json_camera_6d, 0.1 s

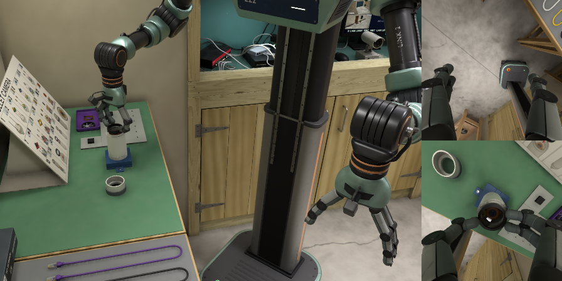R -296 -39 1291, -6 85 52, -77 -37 52, 40, tips 0 -29 130, 12 29 131, -12 28 130. L 251 172 752, -2 85 53, -81 -33 49, 126, tips 0 75 145, 12 -74 147, -12 -74 147. Base. Camera 1627, 3 -85 -53
{"right": {"position": [-0.296, -0.039, 1.291], "rotation": [-0.635, 0.367, -0.680, -0.770, -0.368, 0.521], "gripper": 0.040, "thumb": [0.000, -0.029, 0.130], "index": [0.012, 0.029, 0.131], "middle": [-0.012, 0.028, 0.130]}, "left": {"position": [0.251, 0.172, 0.752], "rotation": [-0.589, 0.418, -0.692, -0.808, -0.331, 0.488], "gripper": 0.126, "thumb": [0.000, 0.075, 0.145], "index": [0.012, -0.074, 0.147], "middle": [-0.012, -0.074, 0.147]}, "base": [0.000, 0.000, 0.000]}

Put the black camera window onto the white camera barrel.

{"right": {"position": [-0.296, -0.038, 1.291], "rotation": [-0.628, 0.349, -0.696, -0.777, -0.343, 0.528], "gripper": 0.025, "thumb": [0.000, -0.025, 0.128], "index": [0.012, 0.026, 0.130], "middle": [-0.012, 0.025, 0.130]}, "left": {"position": [0.251, 0.171, 0.752], "rotation": [-0.589, 0.418, -0.692, -0.808, -0.331, 0.487], "gripper": 0.126, "thumb": [0.000, 0.075, 0.145], "index": [0.012, -0.074, 0.147], "middle": [-0.012, -0.074, 0.147]}, "base": [0.000, 0.000, 0.000]}
